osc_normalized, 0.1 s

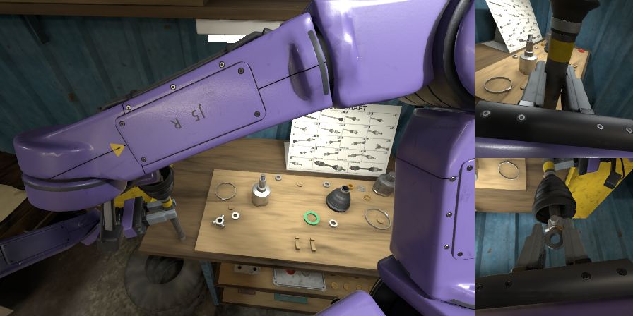R 437 27 403, 60 -12 -79, 16 99 -2, 27. L 492 11 191, -16 -99 1, -99 16 0, 25. Base. Head -23 45. Camera 124 -32 713, 65 -28 -71, -40 -92 0

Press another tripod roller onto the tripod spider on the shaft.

[0.004, -0.002, -0.026, 0.000, 0.000, 0.000, 0.64, 0.000, 0.000, 0.000, 0.000, 0.000, 0.000, 0.69, 0.000, 0.000, 0.000, 0.000, 0.000]
